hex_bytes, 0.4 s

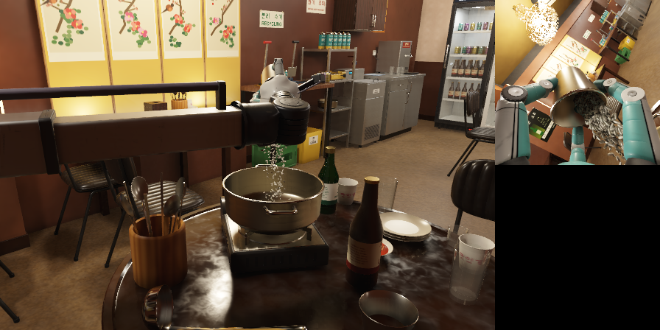R 66 94 916, -4 -16 99, -1 99 16, 54, tips 0 -39 146, 27 18 145, -28 17 145. Camera 513, 0 31 95, 100 0 0

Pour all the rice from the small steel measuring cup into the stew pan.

7FB6998259857FA7EAB93800800800800800800800800800
